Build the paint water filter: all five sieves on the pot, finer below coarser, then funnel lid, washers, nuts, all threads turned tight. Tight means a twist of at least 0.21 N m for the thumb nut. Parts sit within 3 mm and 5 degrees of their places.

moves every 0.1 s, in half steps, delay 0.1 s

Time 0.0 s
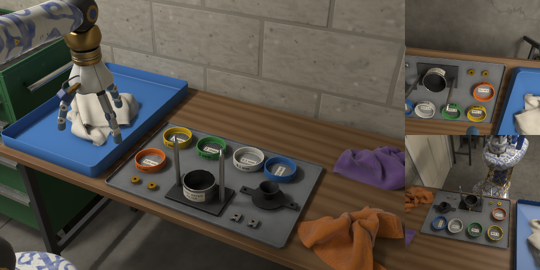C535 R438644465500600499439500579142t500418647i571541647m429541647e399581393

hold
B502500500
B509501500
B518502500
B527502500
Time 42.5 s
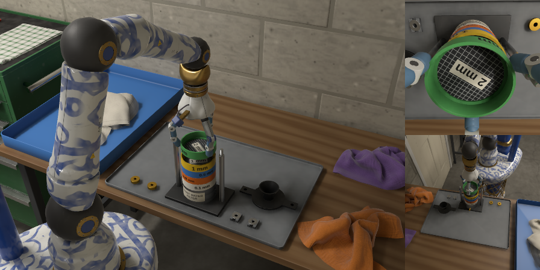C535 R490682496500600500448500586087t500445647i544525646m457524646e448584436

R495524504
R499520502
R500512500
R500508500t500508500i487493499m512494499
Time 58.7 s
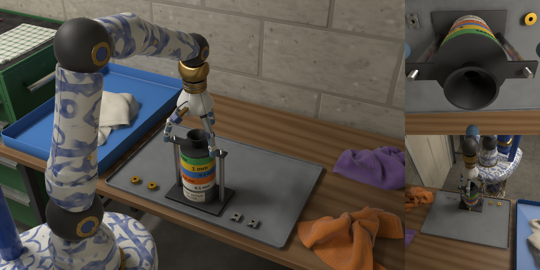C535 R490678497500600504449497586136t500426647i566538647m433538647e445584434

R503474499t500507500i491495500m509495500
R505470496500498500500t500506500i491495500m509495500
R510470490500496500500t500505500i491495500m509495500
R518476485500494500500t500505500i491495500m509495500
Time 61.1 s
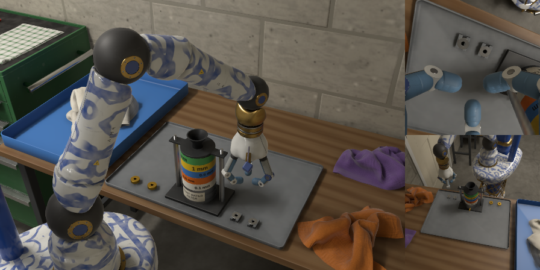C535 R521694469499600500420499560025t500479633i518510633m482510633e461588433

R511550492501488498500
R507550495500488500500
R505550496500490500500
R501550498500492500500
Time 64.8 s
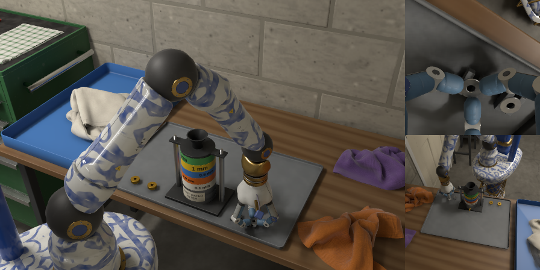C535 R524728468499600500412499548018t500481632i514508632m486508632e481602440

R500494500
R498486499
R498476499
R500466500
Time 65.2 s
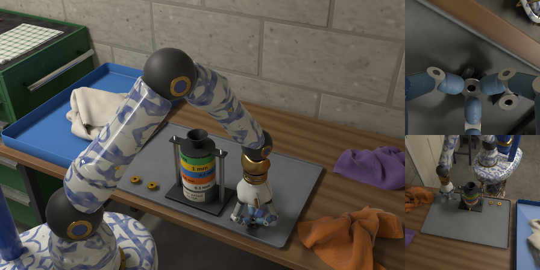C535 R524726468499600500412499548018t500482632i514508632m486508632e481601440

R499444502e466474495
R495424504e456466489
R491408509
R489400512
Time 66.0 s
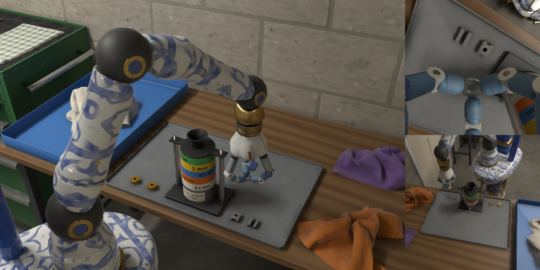C535 R520692473500600500412500548018t500482632i514508632m486509632e462589434

R450426553
R447436555
R452454549
R463472539t500503499i496498497m503497498
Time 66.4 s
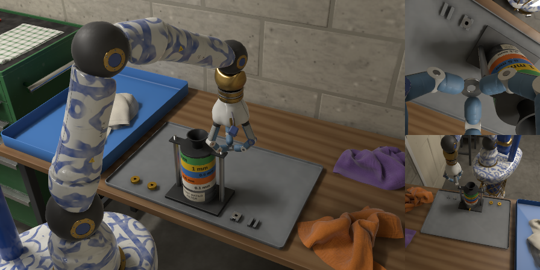C535 R509677484500600500412500548018t500482632i514508632m486509632e453585433

R478494524
R490510510500500500500
R498512504
hold
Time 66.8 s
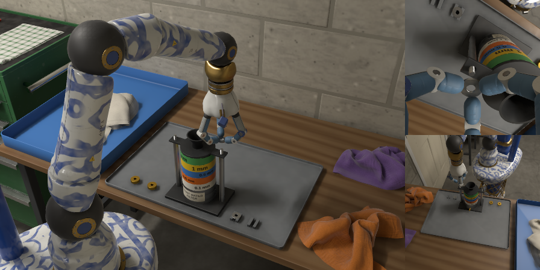C535 R505676488500600499412500548018t500482633i514508632m486508632e451585434

hold
hold
R500512500
R500522500
R500524500
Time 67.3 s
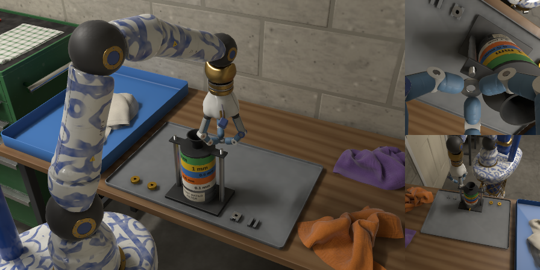C535 R505677488500600500412500548018t500482633i514508632m486508632e452585434

R498522499
R500518500
R500516500
R500512500
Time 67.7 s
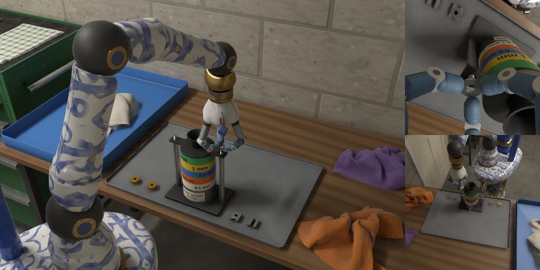C535 R505682488500600500412500548018t500482633i514508632m486508632e453586435

R500508500
hold
hold
hold
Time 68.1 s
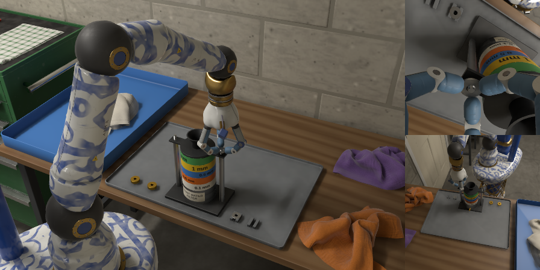C535 R505684488500600500412500548018t500482633i514508632m486508632e454586436

R500506500
R500512500i498498498m502497498
R500510500t500501500i499499500m501499500
R500506500t500499500i501500500m500501500
Rt500498500i501501500m499501500
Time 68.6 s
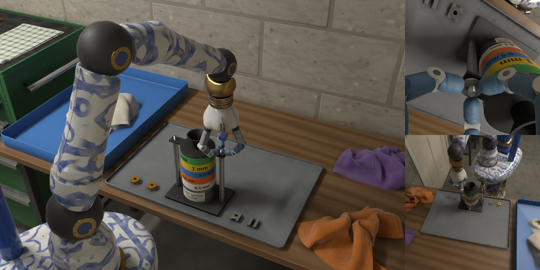C535 R505686488500600500412500548018t500482633i514508632m486507632e454586436

Rt500497500i502502500m497502500
Rt500495500i505504501m494503501
hold
Rm497502500
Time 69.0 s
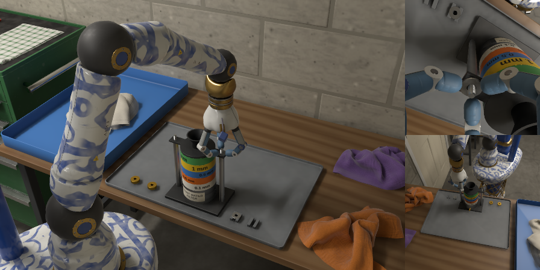C535 R505686488500600500412500548024t500479633i517509632m483509632e454586436

R500494500t500503500i499499500m501500500
R501476498
R503456495
R509450484
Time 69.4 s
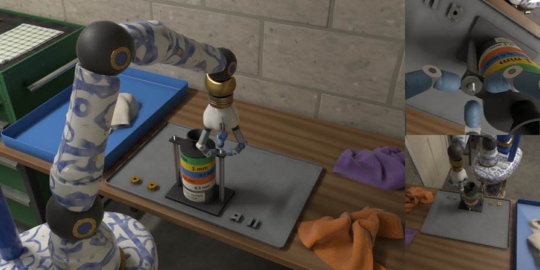C535 R505684488500600500412500548026t500479633i518510633m481511633e454586436

R516460470
R530490450
R540526435
R546552429
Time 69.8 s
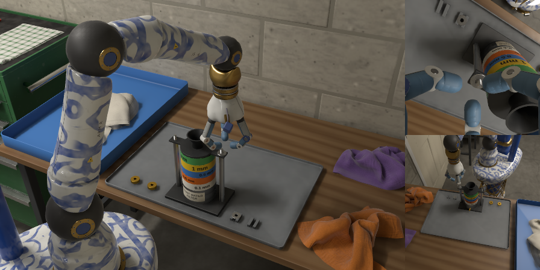C535 R509677482500600500412500548025t500480633i517510632m482511633e451584432

R542566432
R528578449
R514588471
R496596500
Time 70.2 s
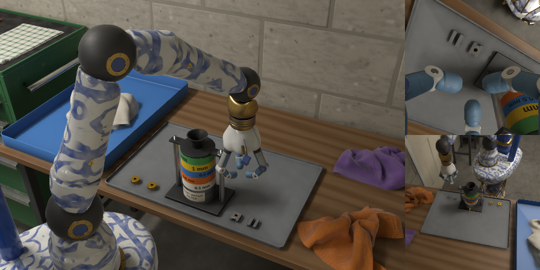C535 R516690468499600500412499548025t500480633i517510632m482511633e457586431

R482600520
R477594526
R478582524
R483562518
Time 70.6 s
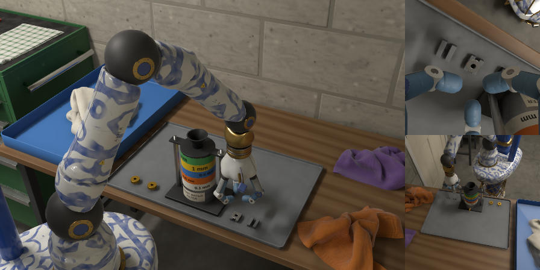C535 R514711470499600500412500548025t500480633i517510632m482511633e466591437

R491540513
R494518506
hold
hold
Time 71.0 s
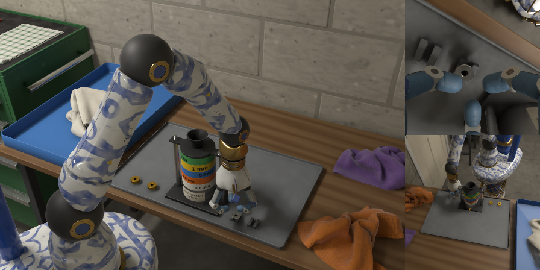C535 R511720473500600500412500548025t500480633i517510632m482511633e471595441

hold
R505504498
R510510499
R513520501
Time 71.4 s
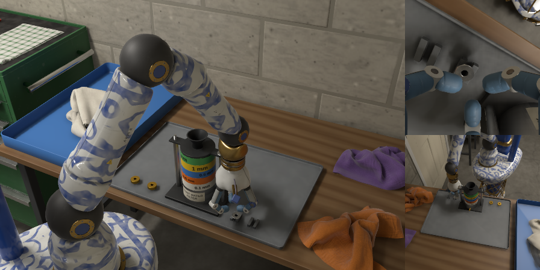C535 R512721473500600500412500548025t500480633i517510632m482511633e471595441

R512526500
R507522499
R503518499
R500512500
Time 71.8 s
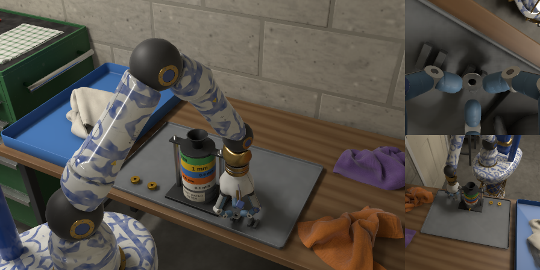C535 R514725473500600500412500548025t500480633i517510632m482511633e475598443

R500510500
R500508500
R500506500
hold
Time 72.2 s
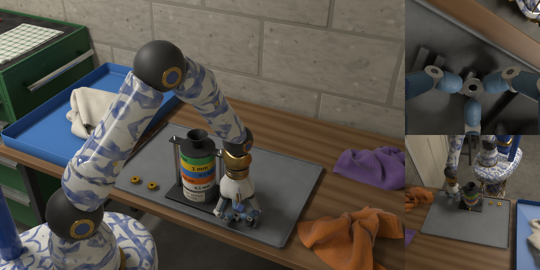C535 R514728473500600500412500548025t500480633i517510632m482511633e476599444

Rt500502499i498499500m502499500
Rt500505499i496498500m504497500
hold
Rt500500499i499500500m501499500
R500502500t500501499i497498498m503498498
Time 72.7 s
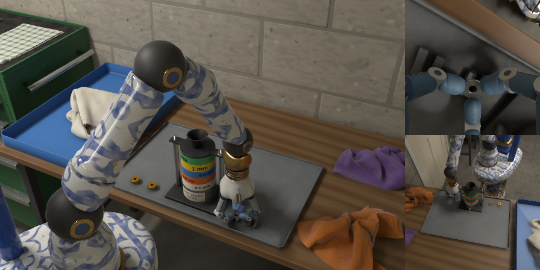C535 R514728473500600500412500548018t500483632i515509632m485509632e476599444

Rt500502498i496498497m504498497
hold
hold
R501494498
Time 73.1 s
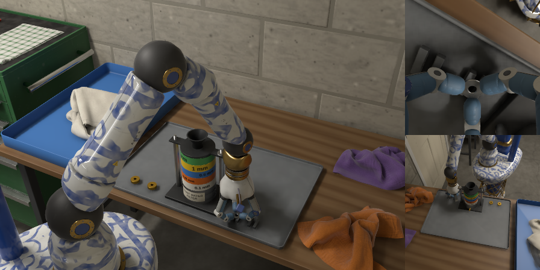C535 R514728473500600500412500548018t500483632i515508632m485508632e476599444

R502484496m503498498
R505474496
R506466494
R509444491
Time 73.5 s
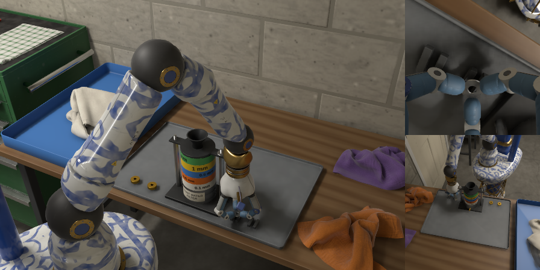C535 R514725473500600500412500548018t500483632i515508632m485508632e475598442

R511420488
R512402486
R511396488
R504392493499512502500
